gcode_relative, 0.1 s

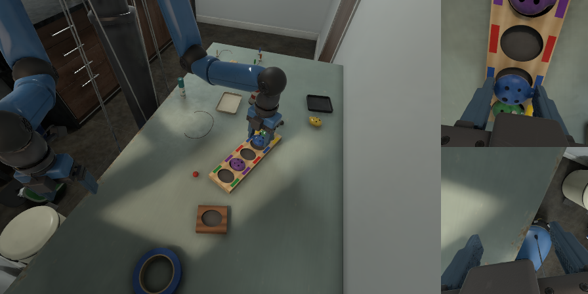R 577 -65 104, 0 0 -100, 0 -100 0, 94. L 442 481 55, 0 0 -100, -79 -62 0, 54. Base. Camera 886 267 598, -61 11 -78, 17 99 0

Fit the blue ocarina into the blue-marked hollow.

T2 G91 G1 X-0.1 Y0.1 Z-3.6 A0.0 B0.0 C0.0 S49.0
